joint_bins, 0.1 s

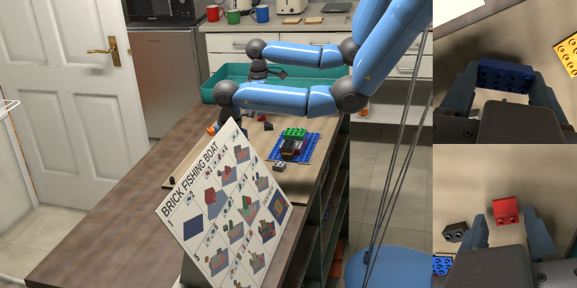R joints 5 14 86 0 -101 -5, 523 -252 914, 0 0 -100, 0 -100 0, 46. L joints -6 25 73 0 -98 49, 582 166 929, 0 0 -100, 68 -73 0, 63. Torso joints 793. Base. Camera 405 1399 1657, 16 -87 -46, -99 -12 -11

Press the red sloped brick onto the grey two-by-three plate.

128 128 124 128 132 128 124 128 128 128 128 128 128 144 128 128 128 128
